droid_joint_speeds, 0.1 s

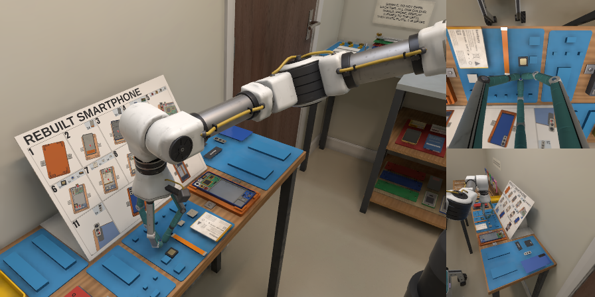R joints 65 3 -85 81 64 -89 20, 552 134 15, 0 0 -100, 55 83 0, 5, tips 0 -8 199, 7 4 199, -9 5 199. Torso joints 421. Base. Camera 149 524 612, 44 -72 -54, -85 -53 1

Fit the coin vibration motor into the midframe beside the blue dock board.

[0.00, 0.00, 0.00, 0.00, 0.00, 0.00, 0.00, 1.00, 0.000, 0.000, 0.000, 0.000, 0.000, 0.000, 0.000, 0.000, 0.000, 0.000, 0.000, 0.000, 0.00]
